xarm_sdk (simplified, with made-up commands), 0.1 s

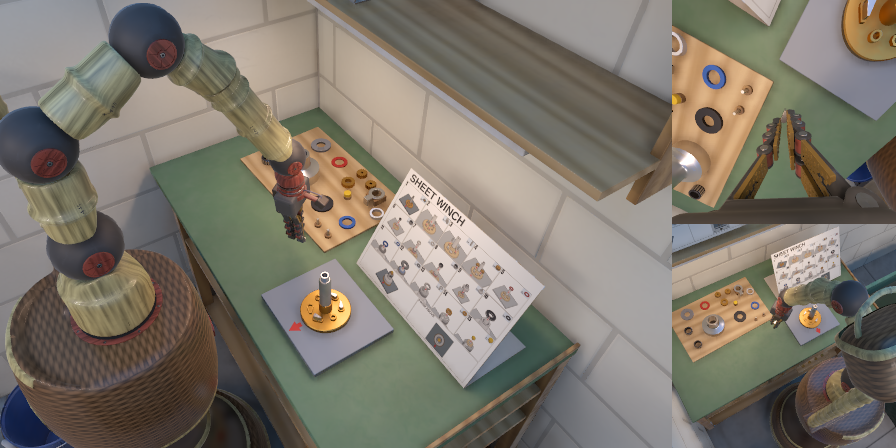R 488 106 85, 8 9 -99, -79 -60 -12, 8. Base. Camera 128 -778 1104, 33 61 -72, 88 -47 0
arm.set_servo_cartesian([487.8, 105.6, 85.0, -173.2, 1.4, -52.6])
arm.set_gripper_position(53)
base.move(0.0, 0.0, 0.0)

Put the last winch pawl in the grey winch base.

arm.set_servo_cartesian([469.6, 51.7, 89.6, -172.3, 3.7, -67.1])
arm.set_gripper_position(2)
base.move(-0.1, 0.0, 0.0)
